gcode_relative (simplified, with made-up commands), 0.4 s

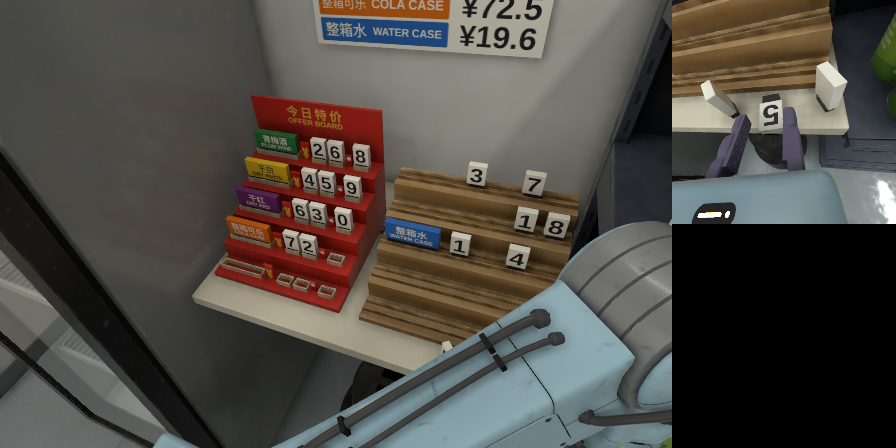R 421 -215 31, 93 16 -33, 17 -99 0, 39. Base. Camera 78 -176 678, 63 36 -69, 41 -91 -11

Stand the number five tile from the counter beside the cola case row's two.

G91 G1 X8.2 Y3.1 Z-14.9
